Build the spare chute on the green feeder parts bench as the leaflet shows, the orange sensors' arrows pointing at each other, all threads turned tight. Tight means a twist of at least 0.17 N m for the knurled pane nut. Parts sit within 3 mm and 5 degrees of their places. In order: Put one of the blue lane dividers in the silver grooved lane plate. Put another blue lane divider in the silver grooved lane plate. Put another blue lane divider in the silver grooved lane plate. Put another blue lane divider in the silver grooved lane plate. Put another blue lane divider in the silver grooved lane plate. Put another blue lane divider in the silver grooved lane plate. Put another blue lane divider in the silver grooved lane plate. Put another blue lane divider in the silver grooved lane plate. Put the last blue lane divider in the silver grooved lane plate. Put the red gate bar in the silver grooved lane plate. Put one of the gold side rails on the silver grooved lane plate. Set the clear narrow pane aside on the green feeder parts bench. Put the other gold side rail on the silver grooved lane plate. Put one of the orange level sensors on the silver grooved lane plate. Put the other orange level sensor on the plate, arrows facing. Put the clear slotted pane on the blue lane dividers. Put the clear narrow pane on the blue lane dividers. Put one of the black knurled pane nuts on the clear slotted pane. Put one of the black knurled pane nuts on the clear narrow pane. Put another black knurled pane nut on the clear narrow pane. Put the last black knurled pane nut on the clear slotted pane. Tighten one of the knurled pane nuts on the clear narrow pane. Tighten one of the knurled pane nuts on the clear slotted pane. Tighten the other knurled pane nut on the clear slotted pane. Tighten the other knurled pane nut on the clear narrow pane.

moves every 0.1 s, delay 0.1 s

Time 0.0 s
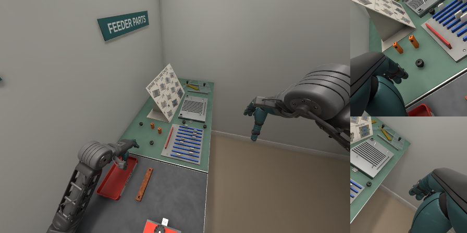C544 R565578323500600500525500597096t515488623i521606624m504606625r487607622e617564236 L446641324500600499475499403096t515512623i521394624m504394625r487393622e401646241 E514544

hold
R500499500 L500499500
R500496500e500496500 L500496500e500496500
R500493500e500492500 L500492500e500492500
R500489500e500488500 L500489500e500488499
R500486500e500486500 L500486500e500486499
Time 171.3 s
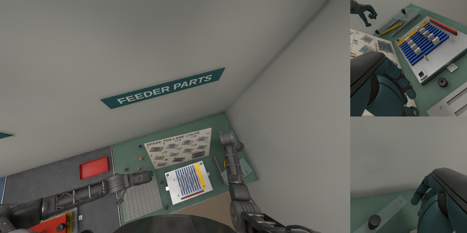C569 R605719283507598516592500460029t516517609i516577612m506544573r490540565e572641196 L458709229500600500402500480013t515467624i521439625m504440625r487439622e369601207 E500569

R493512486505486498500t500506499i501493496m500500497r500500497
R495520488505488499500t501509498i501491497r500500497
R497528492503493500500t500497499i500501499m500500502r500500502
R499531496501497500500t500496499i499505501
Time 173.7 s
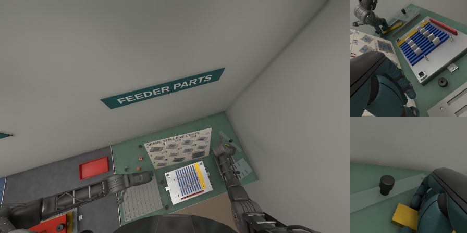C569 R603743282506597525598499480019t517523607i517570608m506544574r490540566e573642203 L458709229500600500402500480013t515467624i521439625m504440625r487439622e369601207 E500569

Ri500495500
Rt500502500i500495500
Rt500503500i500495500
Rt500501499i500499499
Rt500503499i501496498m500500498r500500498
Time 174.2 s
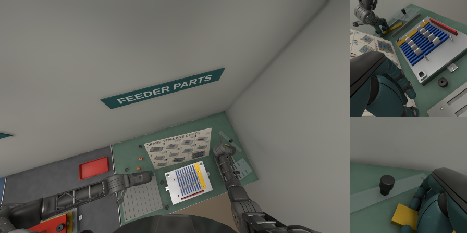C569 R603743282506597525598499480016t517524606i517566608m506544574r490540566e573642203 L458709229500600500402500480013t515467624i521439625m504440625r487439622e369601207 E500569

Rt500506498i501494497m500500497r500500497
R498503499t500507498i501493497m500500497
R492503501m500500497r500500497
R485503503m500500497r500500497e497501503
R480503504m500500497r500500497
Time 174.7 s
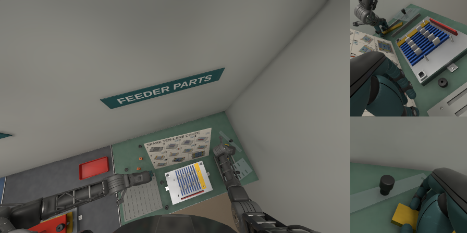C569 R601743283505597526598500480015t517526606i517567608m506544569r490540562e572642203 L458709229500600500402500480013t515467624i521439625m504440625r487439622e369601207 E500569

R481502503m500500497r500500497
R487502501
Rm500500497r500501497
hold
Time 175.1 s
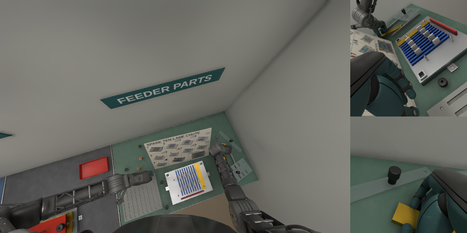C569 R596743284506596526598500480015t517526606i517567608m506544566r490540559e571642204 L458709229500600500402500480013t515467624i521439625m504440625r487439622e369601207 E500569

Rm500500497r500501498
R499500500
Rm500501498r500501499
hold
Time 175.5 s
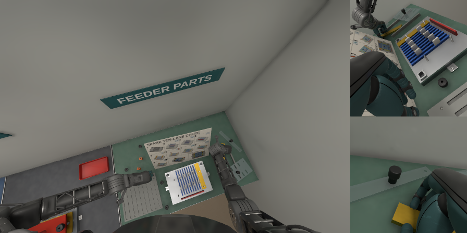C569 R596743284505596526598500480015t517526607i517567608m506544563r490542557e571642204 L458709229500600500402500480013t515467624i521439625m504440625r487439622e369601207 E500569

hold
Rt500504498i501493497r500501499
Rt500502499i500497499r500501500
Rt500499500i500501500r500499500
Rt500497500i500503500r500499501
Rt499495500i499505500
Rt498491501i499509500m500499504r500499504
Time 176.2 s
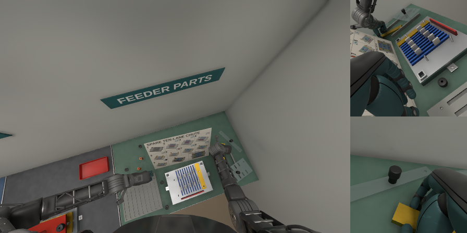C569 R596743284505596526598500480018t517524607i517569608m506545562r490542556e571642204 L458709229500600500402500480013t515467624i521439625m504440625r487439622e369601207 E500569

Rt499495500i499506500m500498507r500499505
Rm500499509r500499506
Rr500499505
Rm500500504r500499504
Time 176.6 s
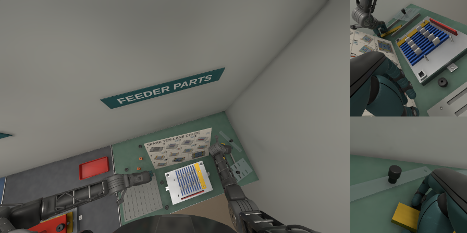C569 R596743284505596526598500480027t516518607i516576608m506543571r490540563e571642204 L458709229500600500402500480013t515467624i521439625m504440625r487439622e369601207 E500569

Rm500500503
hold
hold
R500488500r500500501
R499475499
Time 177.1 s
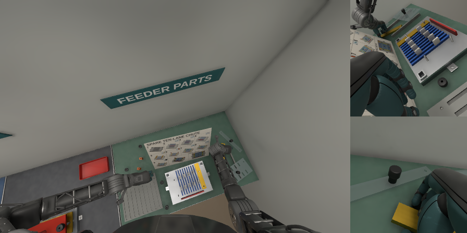C569 R596743284505596526598500480027t516518607i516576608m506543574r490540565e571642202 L458709229500600500402500480013t515467624i521439625m504440625r487439622e369601207 E500569

R500464499
R500460499500499500500
R499459500498493500500
R499463498496485499500e517493475
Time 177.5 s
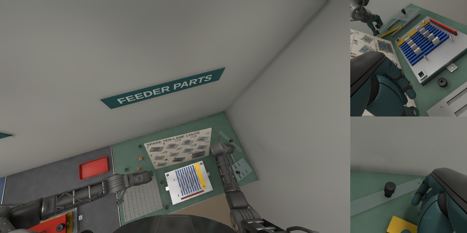C569 R596727284505596526598500481027t516518607i516576608m506543574r490540566e572641192 L458709229500600500402500480013t515467624i521439625m504440625r487439622e369601207 E500569

R499475497495477498500e527491476
R499488496494470498500
R498495495493467498500
R498496496493467499500
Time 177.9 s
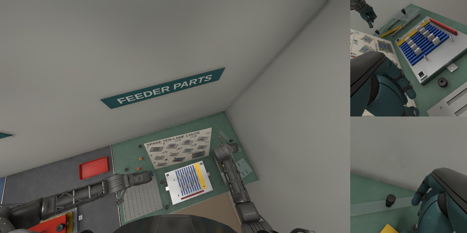C569 R595718282499598519599497517027t516518607i516576608m506543574r490540566e584636184 L458709229500600500402500480013t515467624i521439625m504440625r487439622e369601207 E500569

R497496496493467499500
R498496496493467498500
R498496495493467496500
R498497496495467495500
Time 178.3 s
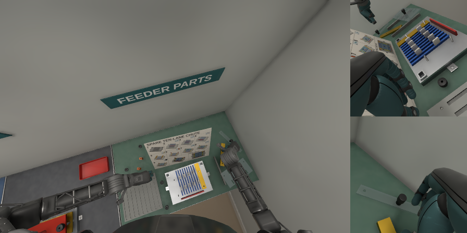C569 R594717280496600507579499561027t516518607i516576608m506543574r490540566e601629181 L458709229500600500402500480013t515467624i521439625m504440625r487439622e369601207 E500569

R497498496496467495500
R497498496496467494500
R498498497496467493500
R498498497496467493500
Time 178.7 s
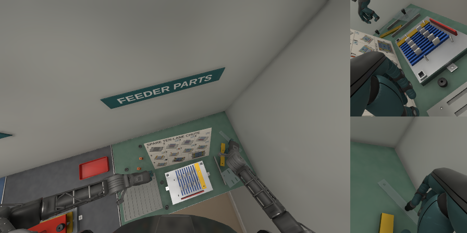C569 R593716278506600500536498593027t516518607i516576608m506543574r490540566e616620184 L458709229500600500402500480013t515467624i521439625m504440625r487439622e369601207 E500569

R498499497497467493500
R498500496499467493500
R498501495500468493500
R499501496501468492500
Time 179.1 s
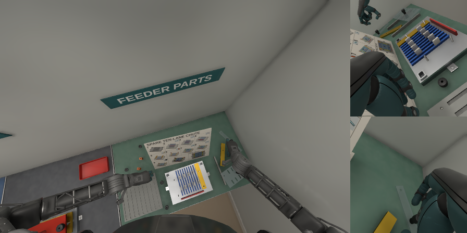C569 R593716276515599502495499600027t516518607i516576608m506543574r490540566e627610191 L458709229500600500402500480013t515467624i521439625m504440625r487439622e369601207 E500569

R499502497503467492500e517482518
R500502497503467492500
R501503496503468492500e513484518
R500503496504468493500
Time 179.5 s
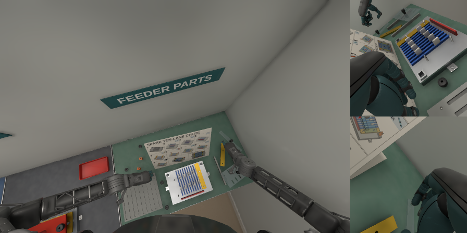C569 R593716276523596515450499586027t516518607i516576608m506543574r490540566e633603198 L458709229500600500402500480013t515467624i521439625m504440625r487439622e369601207 E500569

R501504497506468494500
R501506497507467495500
R502507497508467495500
R503509497508469495500e483519478
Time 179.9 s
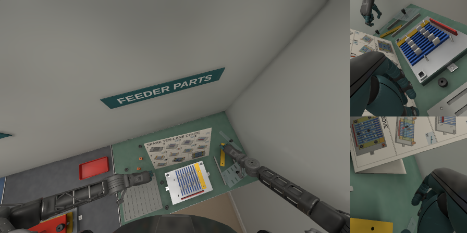C569 R593718275520592535416498554027t516518607i516576608m506543574r490540566e631606194 L458709229500600500402500480013t515467624i521439625m504440625r487439622e369601207 E500569

R504517497507473496500e479524488
R503525500505479497500
R500530500503488499500
R499529500
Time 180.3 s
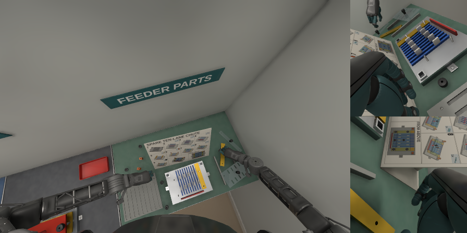C569 R594726275510587548402500521027t516518607i516576608m506543574r490540566e622617191 L458709229500600500402500480013t515467624i521439625m504440625r487439622e369601207 E500569

R500518500500499500500
R501506500
R501500500
hold
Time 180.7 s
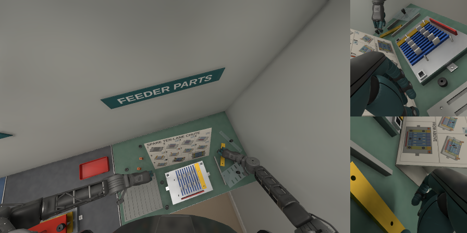C569 R590736275509587549402500518027t516518607i516576608m506543574r490540566e615624193 L454713229500600500402500479013t515467624i521439625m504440625r487439622e366605206 E500569

hold
hold
R501500501
R501500501
hold
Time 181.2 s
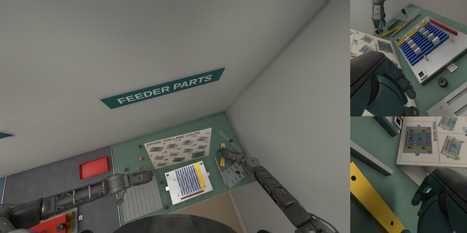C569 R594732275509587549402500519027t516518607i516576608m506543574r490540566e618620192 L458709229500600500402500480013t515467624i521439625m504440625r487439622e369601207 E500569

hold
R500507494
R499515489
R498520488
